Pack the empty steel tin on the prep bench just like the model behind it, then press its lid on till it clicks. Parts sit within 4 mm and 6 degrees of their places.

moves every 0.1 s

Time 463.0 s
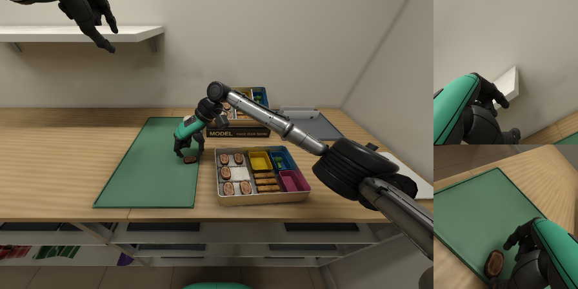C542 R477588334499600499403499478030t515516625i515577625m507544571r490541564l479540557e565555294 L444509342500582558503558419020t516478624i515428626m506457574r490460566l479461560e380518250 E500534

Rt500501500i499500500m500500503r500500503l500499502
Rt500505500i500495500
hold
Rt499505500i500495500
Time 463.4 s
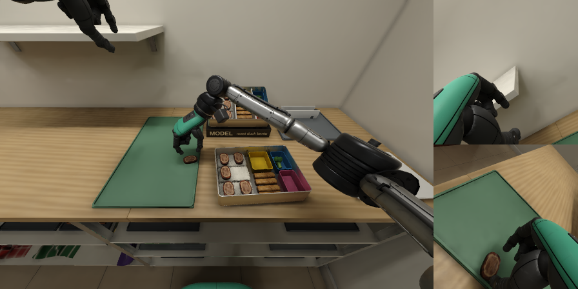C542 R477586334499600499403499478024t515519625i515573625m507544574r490541566l479539559e565554294 L444509342500582558503558419020t516478624i515428626m506457574r490460566l479461560e380518249 E500534

Rt500505500i500495500
Rt500505500i500495500
Rt500505500i500495500
Rt500506500i500495500
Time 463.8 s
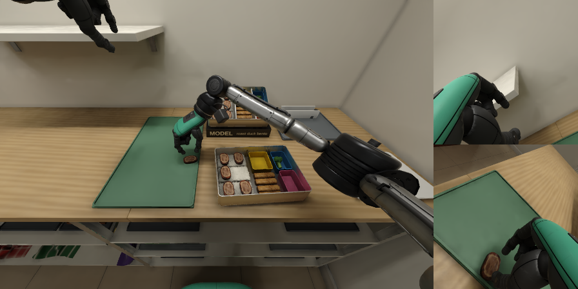C542 R477586334499600499403499478016t515525625i515567626m507544574r490541566l479539559e565554294 L444509342500582558503558419020t516478624i515428626m506457574r490460566l479461560e380518250 E500534

R500498500t500506500i500495500
R500493500t500506500i501494500
R500488500t500505500i501494500
R500484499t500506500i501494500
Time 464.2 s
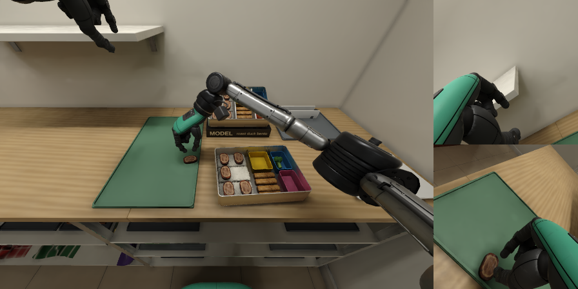C542 R477583334499600499403499478006t515532625i516560626m507544574r490541566l479539559e565553294 L444509342500582558503558419020t516478624i515428626m506457574r490460566l479461560e380518250 E500534

R499485499t500496500i499506500
R498490500500499500500t500489500i499513500
R498497501t500483500i499518500
R499500500500499499500t500481500i500519500
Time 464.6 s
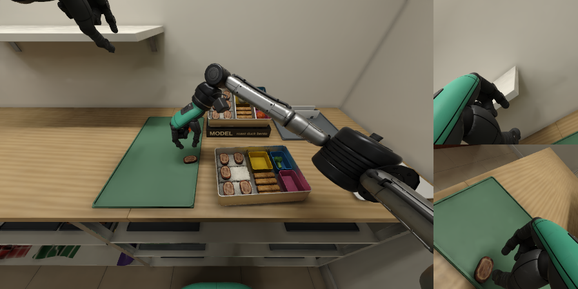C542 R476579334499600499403499477018t515524625i515570626m507544574r490541566l479539559e564551295 L444509342500582558503558419020t516478624i515428626m506457574r490460566l479461560e380518250 E500534

Rt500484499i500515499
hold
Ri500504500
hold
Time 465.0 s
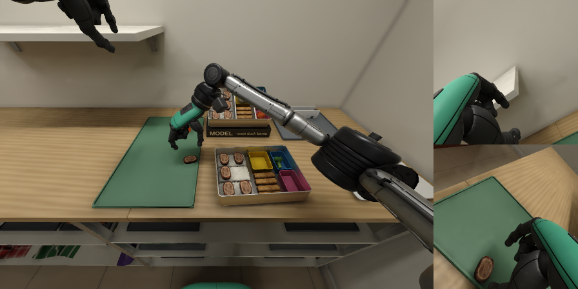C542 R476580334500600499403499476041t515509624i515585625m507544574r490541566l479539559e563551295 L444509342500582558503558419020t516478624i515428626m506457574r490460566l479461560e380518250 E500534

hold
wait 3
R502506500500500502500
R503513500500501502500
R503519500
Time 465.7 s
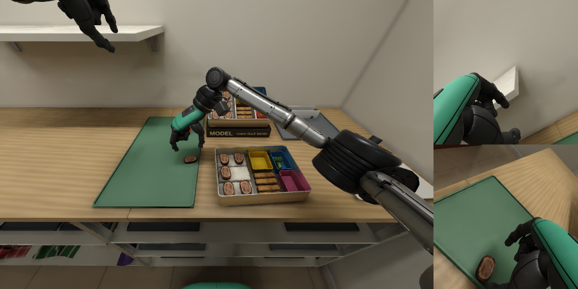C542 R477582334498600499403498477042t515508624i515586626m507544574r490541566l479539559e565553294 L444509342500582558503558419020t516478624i515428626m506457574r490460566l479461560e380518250 E500534

R501522500500500501500
R500524500
R500524500
R500519500
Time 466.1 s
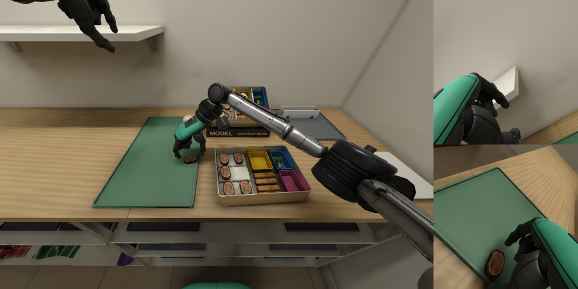C542 R477591334497600498403497477042t515508624i515586626m507544574r490541566l479539559e565558293 L444509342500582558503558419020t516478624i515428626m506457574r490460566l479461560e380518250 E500534

R500513500
R500506500
hold
hold
Rt500505501i500498500
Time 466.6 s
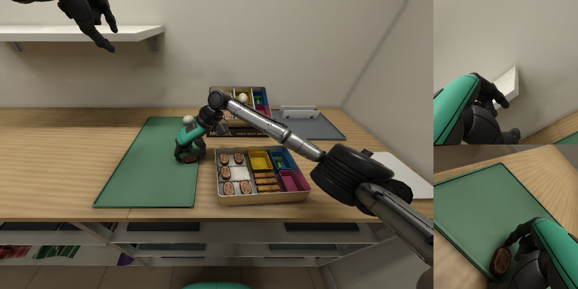C542 R477595334497600498403497477042t515508624i515585626m507544574r490541566l479539559e565560292 L444509342500582558503558419020t516478624i515428626m506457574r490460566l479461560e380518250 E500534

Rt500507501i500496500
Rt500506500i500496500
Ri500496500
Rt500497500i500495500
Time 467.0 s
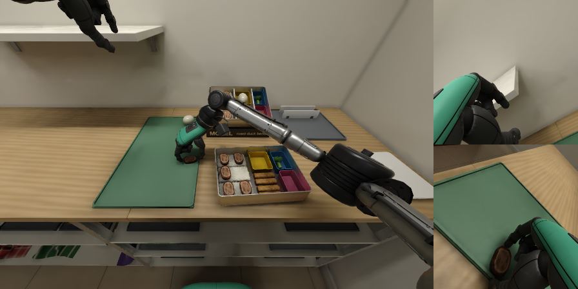C542 R477595334497600498403497477035t515513625i515582626m507544574r490541566l479539559e565559292 L444509342500582558503558419020t516478624i515428626m506457574r490460566l479461560e380518250 E500534

Ri500495500
Ri500495500
Rt500502500i500498500m500500499r500500499
Rm500500498r500500498l500500499
Rt500504500
Ri500498500m500500498r500500498l500501498
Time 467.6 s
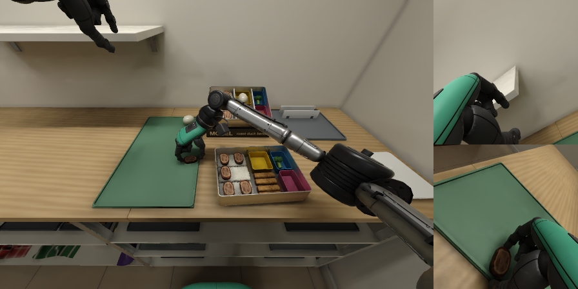C542 R477595334497600498403497477034t515513625i515579626m507544573r490540565l478539558e565559292 L444509342500582558503558419020t516478624i515428626m506457574r490460566l479461560e380518250 E500534

hold
hold
hold
R500494500
R500487499500500499500
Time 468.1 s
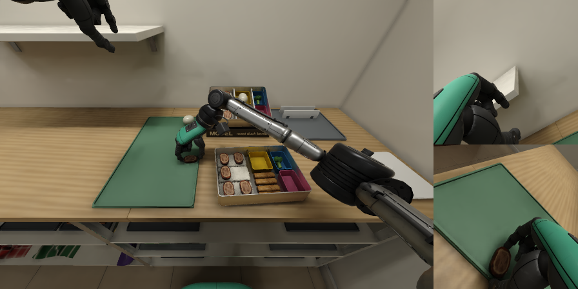C542 R477593334497600499403497477032t515514625i515578626m507544572r490541564l478540557e565559292 L444509342500582558503558419020t516478624i515428626m506457574r490460566l479461560e380518250 E500534

R500479499t500502499i501497499l501500500e500486505
R500474499500500498500t500503499i500497499
R500476500i500498500
Rt499502500i499498500m500500503r500500502l500499502
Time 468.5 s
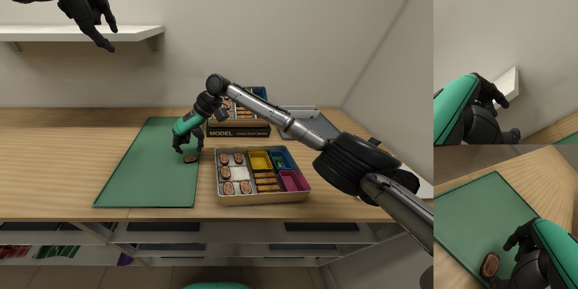C542 R477584334499600499403499477028t516517624i515575625m507544572r490541564l479540557e565554294 L444509342500582558503558419020t516478624i515428626m506457574r490460566l479461560e380518250 E500534

R500497500500500500500t500504500i500496500
Ri500495500
Rt500504500r500500501
Rt500504500i500496500
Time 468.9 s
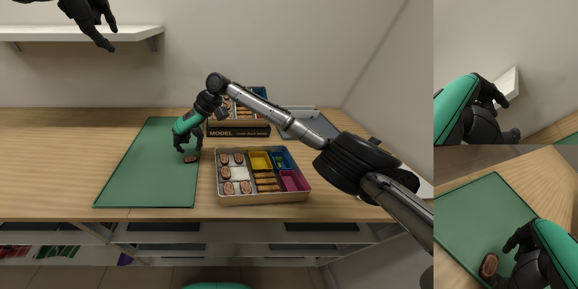C542 R477584334499600499403499477022t515521624i515570625m507544574r490540566l478539559e565553294 L444509342500582558503558419020t516478624i515428626m506457574r490460566l479461560e380518249 E500534

Ri500496500
Rt500503500i500496500
Rt500503500i500496500
R500498500t500503500i500496500
